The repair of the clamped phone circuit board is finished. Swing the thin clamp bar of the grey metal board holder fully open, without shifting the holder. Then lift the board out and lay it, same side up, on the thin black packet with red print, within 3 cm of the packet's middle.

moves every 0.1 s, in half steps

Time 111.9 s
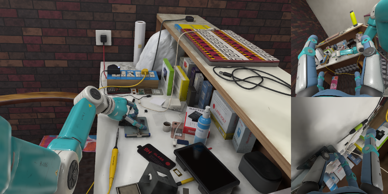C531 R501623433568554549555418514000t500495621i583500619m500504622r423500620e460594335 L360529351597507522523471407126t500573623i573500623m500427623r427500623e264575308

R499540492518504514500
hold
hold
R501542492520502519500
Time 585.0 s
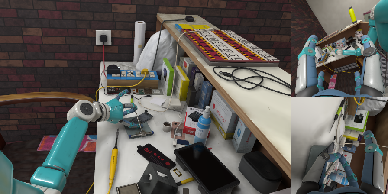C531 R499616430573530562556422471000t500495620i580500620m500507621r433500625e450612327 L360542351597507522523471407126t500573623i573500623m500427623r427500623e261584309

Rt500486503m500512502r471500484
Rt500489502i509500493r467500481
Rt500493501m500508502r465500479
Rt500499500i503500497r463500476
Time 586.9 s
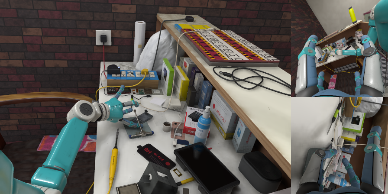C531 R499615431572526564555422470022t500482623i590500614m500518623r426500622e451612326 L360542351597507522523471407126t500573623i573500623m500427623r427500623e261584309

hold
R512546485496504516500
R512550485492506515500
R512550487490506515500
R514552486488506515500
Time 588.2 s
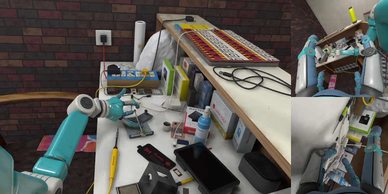C531 R500618432575536555554419479022t500482623i590500614m500518623r431500623e450609332 L360542351597507522523471407126t500573623i573500623m500427623r427500623e261584309

R517552476
hold
hold
R517552476498510516500
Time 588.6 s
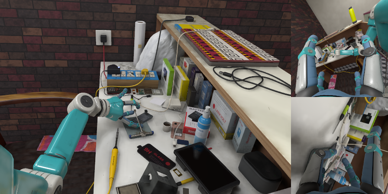C531 R500618432576537553554419479022t500482623i590500614m500518623r431500624e450609333 L360542351597507522523471407126t500573623i573500623m500427623r427500623e261584309

R519552476498512516500
R519552474498514518500
R521552474500514518500
R519552474500514518500
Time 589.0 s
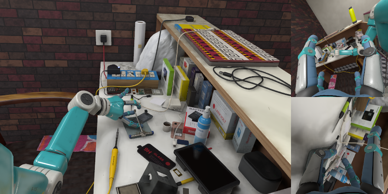C531 R501618432578538549554420476022t500482623i590500614m500518623r433500624e450607334 L359542351597507522523471407126t500573623i573500623m500427623r427500623e261584309

R519554474498514518500
R519554474500514516500
R519554474500514516500
R519554474500514518500
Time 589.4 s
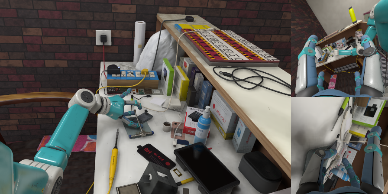C531 R502618432580540545555421473022t500482623i590500614m500518623r435500625e449606336 L359542351597507522523471407126t500573623i573500623m500427623r427500623e261584309

R519554474500514518500
R520554472500512518500
R520554472500512516500
hold
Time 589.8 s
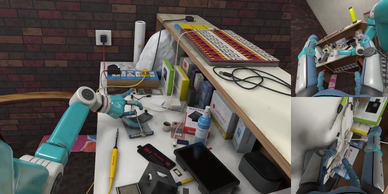C531 R503618431581541541555422470022t500482623i590500614m500518623r437500625e449604338 L359542351597507522523471407126t500573623i573500623m500427623r427500623e261584309

R517554474498508514500
hold
hold
R515554474502506514500
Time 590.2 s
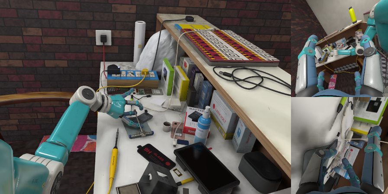C531 R503618431581542541555422469022t500482623i590500614m500518623r437500625e449604339 L359542351597507522523470407126t500573623i573500623m500427623r427500623e261584309

R516552472506506515500
R516552472508506513500
R516552472508506513500
R516550472508506515500
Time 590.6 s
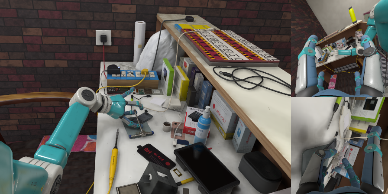C531 R503617431581540543556425464023t500482624i590500614m500518623r437500625e449605337 L359542351597507522523471407126t500573623i573500623m500427623r427500623e261584309

R515550474508506515500
R513550475508504515500
R513550475508504513500t500502499
R513548475508504513500
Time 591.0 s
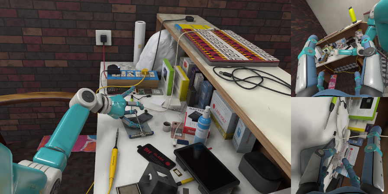C531 R503616430581539545557428460025t500480624i590500614m500518623r437500625e449606336 L360542351597507522523471407126t500573623i573500623m500427623r427500623e261584309

R513548477510504515500
R513546477510504515500t500504498
R513546477510504513500t500505498
R513546479512504514500t500506497
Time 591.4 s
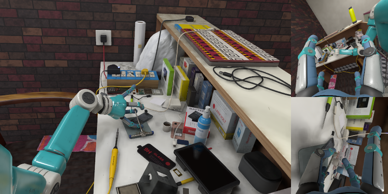C531 R504615429580537548558433455026t500479624i590500614m500518623r437500625e448607334 L360542351597507522523471407126t500573623i573500623m500427623r427500623e261584309

R511544479512504514500t500507497
R511544479511504511500t500507497
R510544481511504511500t500507497
hold
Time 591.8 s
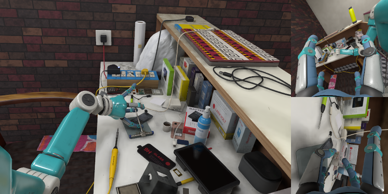C531 R504614429579535550559437450023t500481623i590500614m500518623r435500625e448608332 L360542351597507522523471407126t500573623i573500623m500427623r427500623e261584309

R510548483t500507498
hold
hold
hold
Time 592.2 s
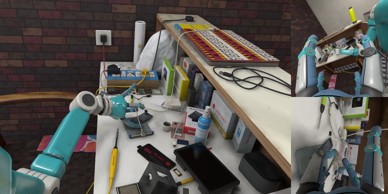C531 R504614429579535550559437450021t500484623i590500614m500518623r435500625e448609332 L360542351597507522523471407126t500573623i573500623m500427623r427500623e261584309

R510546483505502511500
R510544481509502511500t500504498
R510542481509504511500
R510542481509504509500t500503498
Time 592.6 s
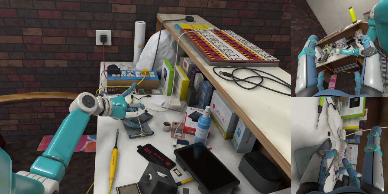C531 R504614428579533552560440447020t500484623i590500614m500518623r435500625e448609331 L360542351597507522523471407126t500573623i573500623m500427623r427500623e261584309

R510540483509502509500
R510540483507502509500
R510538483507504509500
R510538483509504509500t500503499
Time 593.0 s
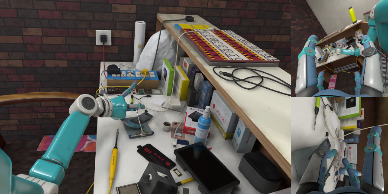C531 R504613428579530554560444443021t500483623i590500614m500518623r433500624e448610330 L360542351597507522523471407126t500573623i573500623m500427623r427500623e261584309

R510536481509502509500
R510536481509502507500t500502499
R510534483509502507500r448500448
R510534483509502509500
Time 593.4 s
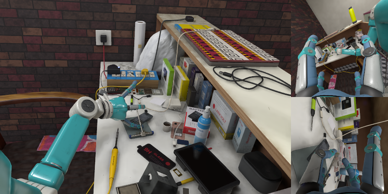C531 R504612427578526557561449440022t500483623i590500614m500518623r431500624e448611327 L360542351597507522523471407126t500573623i573500623m500427623r427500623e261584309

R510534483509504509500
R508532483509504507500
R508532483509502507500
R508532485507502507500
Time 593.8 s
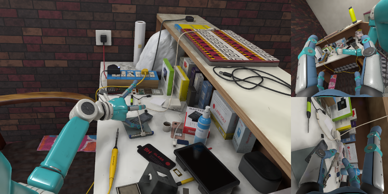C531 R505611426578522558561454436022t500483623i590500614m500518623r429500623e448612326 L360542351597507522523471407126t500573623i573500623m500427623r427500623e261584309

R508532485507502507500
R508532485507502507500t500502499
R508532485507504507500
R508530485507504507500
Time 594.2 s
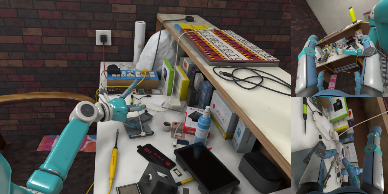C531 R505610425578518559561459432022t500483623i590500614m500518623r427500622e448613324 L360542351597507522523471407126t500573623i573500623m500427623r427500623e261584309

R508530485505502507500
R506530487505502507500
hold
R505532489
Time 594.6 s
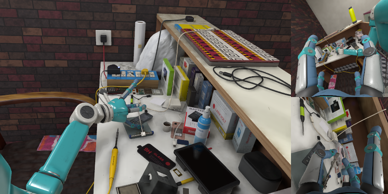C531 R505609425578516560561462431021t500483623i590500614m500518623r425500622e448614323 L360542351597507522523471407126t500573623i573500623m500427623r427500623e261584309

hold
Rt500501500
hold
R506532487501504506500
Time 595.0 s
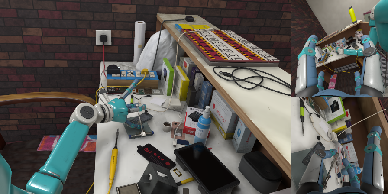C531 R505609424578516560561463430022t500482623i590500614m500518623r425500622e448614323 L360542351597507522523471407126t500573623i573500623m500427623r427500623e261584309

R508530485505504507500
R508530485505504507500
R508528485505506507500
R508528485505506507500
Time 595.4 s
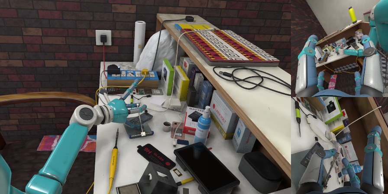C531 R505608423579512560560468427022t500482623i590500614m500518623r423500621e448614322 L360542351597507522523471407126t500573623i573500623m500427623r427500623e261584309

R508528485505504505500
R508528483505504505500
R508528483505504507500
R508528485505506507500t500502499
